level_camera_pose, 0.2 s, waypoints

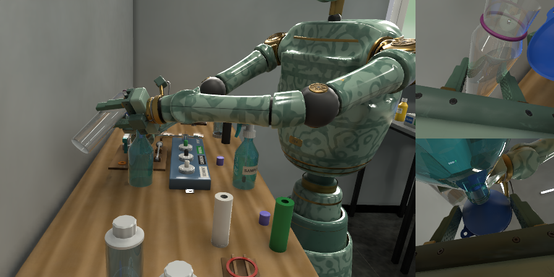R -170 223 859, 13 -52 -84, 99 0 16, 81. L -236 207 774, -95 22 23, 31 83 46, 49. Base. Camera 427, 2 31 95, 100 -7 0
R458556465513448416599500516081 L441552444405522523531583546049 B500500500

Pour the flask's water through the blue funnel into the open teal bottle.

R458556465513447416599500516080 L441551444404519522527588540046
